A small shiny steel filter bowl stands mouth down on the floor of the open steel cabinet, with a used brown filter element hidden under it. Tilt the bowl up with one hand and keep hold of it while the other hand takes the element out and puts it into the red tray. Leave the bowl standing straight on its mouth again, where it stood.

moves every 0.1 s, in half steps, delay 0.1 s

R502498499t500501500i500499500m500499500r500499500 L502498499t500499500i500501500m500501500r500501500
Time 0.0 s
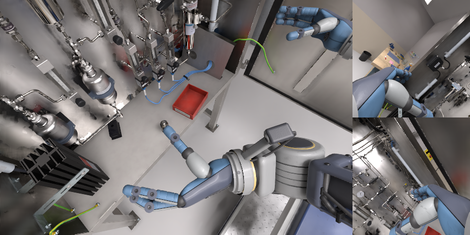C561 R555563340401509514515511598081t513490603i518589604m503590605r489590602e647525253 L486564267414491551551494586081t513510603i518411604m503411605r489410602e577520214

R494506502501498497500t500512501i500488501m500488500r500488500 L498508507496504500500t500489501i500512501m500512500r500512500
R484520508503494492500t500511501i500486501 L493522520490512497500i500514501r500512500
R474534515505488490500t500514500i500487500m500488500r500489500 L485536534485520495500t500486500i500513500m500512500r500512500
R465546520508484486500t500512500i500489500m500488500r500489500 L481546544481524495500t500498500i499500500m500501500
R459554522509484484500t500513500i500488500m500488500r500488500 L480554549477526496500t500486500i500506500m500504500r500506500
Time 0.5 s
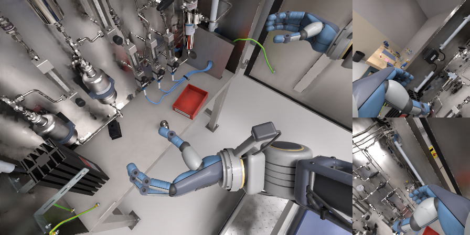C561 R549570343402516506507507600055t513506604i518572605m503574605r490575602e639522262 L483572275422499562562502578059t513496604i517426605m503423605r490424602e573521219

R459558520506484483500t500513500i500488500m500488500r500488500 L480558549477528496500t500496500i500503500m500505500
R460560518506484483500t500504500i500496500m500494500r500493500 L482558548479528495500m500505500r500503500
R460560518509484484500t501511498i500495499m500497499r500494500 L482560548476528494500t500494500i500504500
R461560515507484484500t500503500i500496500m500495500r500495500 L483562545476528494500t500501500i500501500m500502500
R462562513507484484500t500503500 L483564545478528494500i500499500m500501500
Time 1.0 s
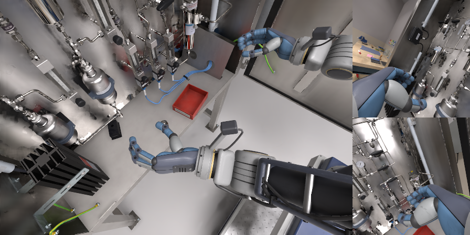C561 R537588349406532492492500600029t513520604i518560605m503563605r490562602e613521273 L479590289441518579581514557047t513489605i517431605m503428605r490428602e561524230

R464562512507484484500t500507499i500495499m500497499 L485564544479528495500i500498500
R465562509507484484500t502524492i500486496m500493498 L488562541477526496500
R469560508509484484500t500505499i500496499m500498499 L489556539476526494500
R470556505508484482500t499492502i500505501m500501501 L491550531476528494500
R470554505508484482500 L492548529477528496500
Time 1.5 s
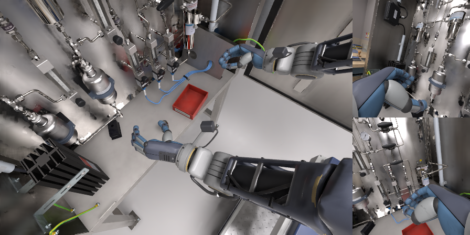C561 R528606351414548481476496597014t513529602i518553604m503557604r490560602e592528283 L476607301464539585593520530051t513492604i517429605m503429605r490428602e549529238

R470554505508482482500 L492548529479528495500
R471556503508482482500i500502501 L492548529478528494500
R471558503508482482500 L493548531476528494500
R470560501508482482500e443538520 L495550530476526494500
R470560501508482482500 L494552528477526496500
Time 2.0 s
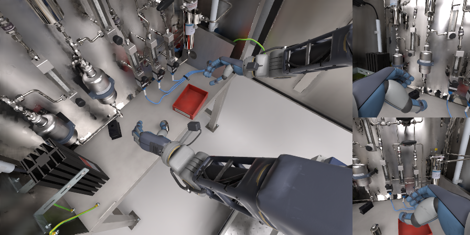C561 R520623352428564471459495591027t512520604i518559606m503559605r490560602e577537290 L474622310489559580598518500051t513492604i517429605m503429605r490428602e539534242

R471562498508482482500 L494552528479528495500
R471564498508482482500 L495554530478528494500
R471562498508484482500 L495554530476528494500
R473560498509484484500e454544509 L496554529477528496500
R475556497508484486500 L498554527479526495500
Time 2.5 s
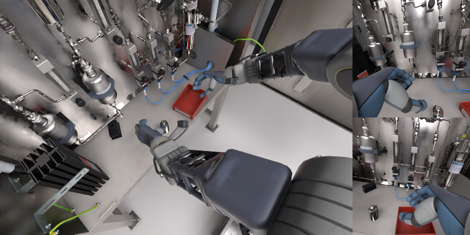C561 R511643352448578465442497581027t512520604i518559606m503559605r490560602e565548294 L473640318514576563594509468051t513492604i517429605m503429605r490428602e527543245

R479550495506486487500 L497552525481524495500
R483540496506490487500 L498546522483522496500
R486532497505492490500 L499538520486518497500
R490522497502494495500 L500526515489512498500
R495514498501496497500 L501516508493508498500
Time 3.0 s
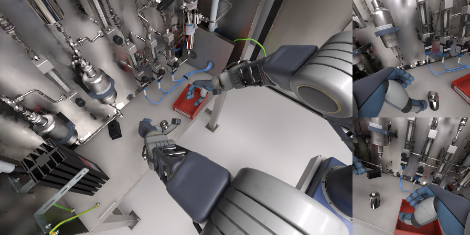C561 R507653351458583464435500576027t512520604i518559606m503559605r490560602e558556296 L473651324526583549588501452051t513492604i517429605m503429605r490428602e516552245

R497506499 L501508504
R499502498502500499500
hold
R502498499 L501496497498500501500
hold
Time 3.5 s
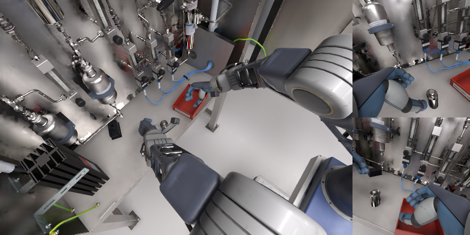C561 R507654351459584465435500576027t512520604i518559606m503559605r490560602e558556296 L473652324526584548587500451051t513492604i517429605m503429605r490428602e515554244

hold
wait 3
R504496499 L504496499
hold
hold
L503502501
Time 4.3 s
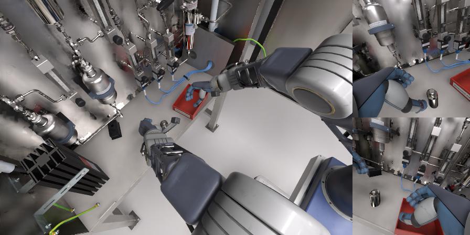C561 R507653351459584465435500576027t512520604i518559606m503559605r490560602e558556296 L473652324526584547587500451051t513492604i517429605m503429605r490428602e515553244

L506522510
L511546523502500499500
L514558531
L517560532t500495500i500505500m500505500r500505500
L515550528
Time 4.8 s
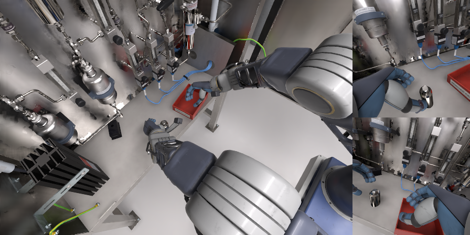C561 R507653351459584465435500576027t512520604i518559606m503559605r490560602e558556296 L476664330527584548587500451049t513491605i517430605m503430605r490429602e515561255

L513540523t500495500i500505500m500505500r500505500
L510526513t500496500i500505500m500505500r500505500
L507516508t500496500i500505500m500505500r500505500
L503506503t500496500i500505500m500505500r500505500
Lt500496500i500506500m500505500r500505500
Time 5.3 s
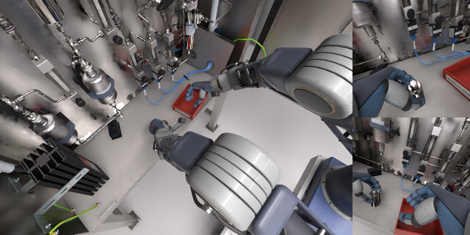C561 R507653351459584465435500576027t512520604i518559606m503559605r490560602e558556296 L478671334527584548587500451034t513485605i517438605m504438605r490437602e515567261

Lt500496500i500506500m500505500r500505500
L502498499t500496500i500503500m500506500r500505500
Lt500496499i500503499m500501499r500506500
Lt501487497i500506498m500502498r500504500
L502498499t501479494i500511497m500504498
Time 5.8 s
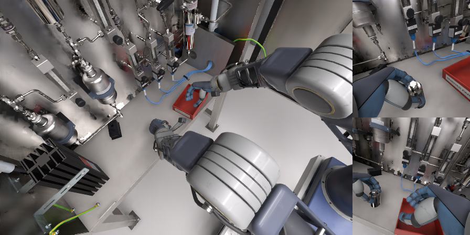C561 R507653351459584465435500576027t512520604i518559606m503559605r490560602e558556296 L478671334527584548587500451029t513482604i518441605m503441605r490445602e515567261

Lt501479494i500512497m500506498
R499498496 L499494498502500499500t501479494i499513497m500507498r500501500
R485506489 L497482493509500494500m500508498e485498478
R467516481 L494470490515500488500e469498454
R450528472 L490470487521500483500t502480494e453508435
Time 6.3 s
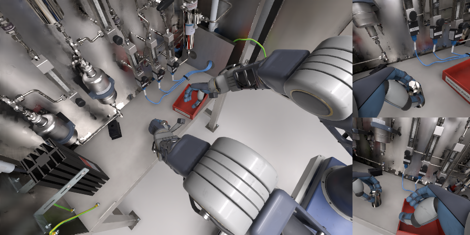C561 R503655349459584465435500576027t512520604i518559606m503559605r490560602e556558295 L477668333531579553587498451027t512481604i517442605m503441605r490447602e512566256

R439532466 L490476485526502479500e446522427
R439532466 L489484483528502478500e446534427
R445528468500500500500 L486486482530500478500
R455524473e476528482 L482492477530500478500
R466518479e479524485 L478500472528500478500
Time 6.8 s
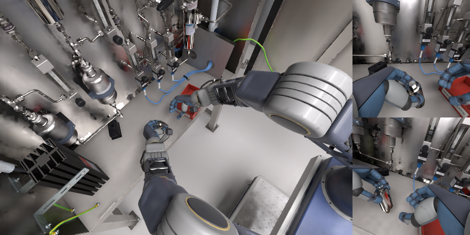C561 R488664341459584464435500576027t512520604i518559606m503559605r490560602e548566290 L474664329545555570586493450027t512481604i517442606m503441605r490447602e498575237

R477512485e488516492 L477506468527500476500
R486506491e492512497 L475510465528500478500
R494502496 L475514463525500482500
L475514465521500483500
L481510473516500487500
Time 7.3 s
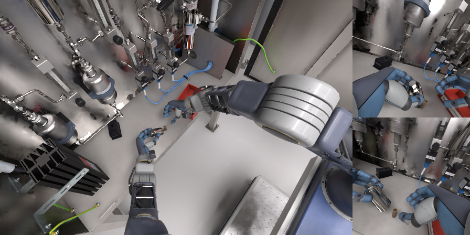C561 R484666339459584464435500576027t512520604i518559606m503559605r490560602e546568289 L467666320553527580584489448027t512480604i517442606m503441605r490447602e490590225

L489506483510500492500
L497500493505500496500
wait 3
L502498499
R501500497
R495514493
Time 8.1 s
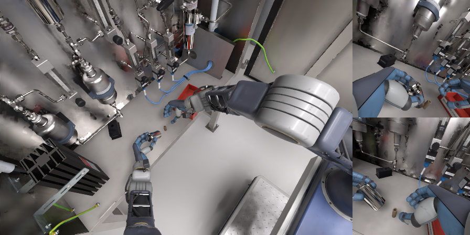C561 R484666339459584465435500576027t512520604i518559606m503559605r490560602e546568289 L465667318554521581584488447027t512480604i517442606m503441605r490447602e489594223

R489528487
R486534486
R485532484
R488528485
R489522489t500505500i500494500m500494500r500495500
